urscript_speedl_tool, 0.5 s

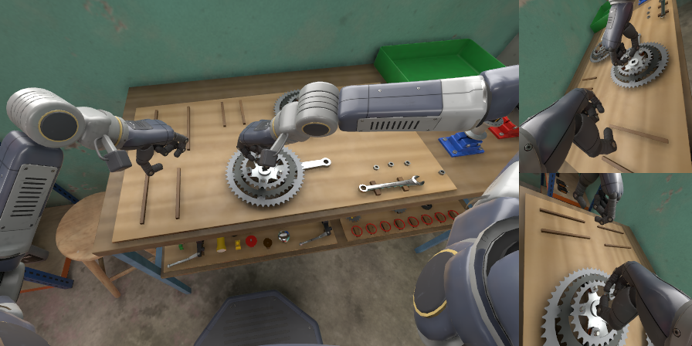R -8 469 348, 0 100 0, -83 0 56, 2, tips 18 33 107, 19 57 108, 7 43 67, -10 41 60, -21 41 54. L -205 436 320, 0 100 0, -67 0 -75, 19, tips 17 -23 106, 17 -71 108, 6 -44 74, -10 -40 66, -21 -39 60. Base. Camera 536, 0 83 56, 100 0 0

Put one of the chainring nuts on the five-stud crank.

speedl(in_tool([0.019, 0.020, 0.008, 0.01, 0.00, -0.07]), a=5) # right
rq_move(255) # right
set_thumb([0.000, 0.000, 0.000]) # right
set_index([0.000, 0.000, 0.000]) # right
set_middle([0.000, 0.000, 0.000]) # right
set_ring([0.000, 0.000, 0.000]) # right
set_little([0.000, 0.000, 0.000]) # right
speedl(in_tool([0.000, 0.001, 0.000, 0.00, 0.00, 0.00]), a=5) # left
rq_move(204) # left
set_thumb([0.000, 0.000, 0.000]) # left
set_index([0.000, 0.000, 0.000]) # left
set_middle([0.000, 0.000, 0.000]) # left
set_ring([0.000, 0.000, 0.000]) # left
set_little([0.000, 0.000, 0.000]) # left
set_base([0.000, 0.000, 0.000])
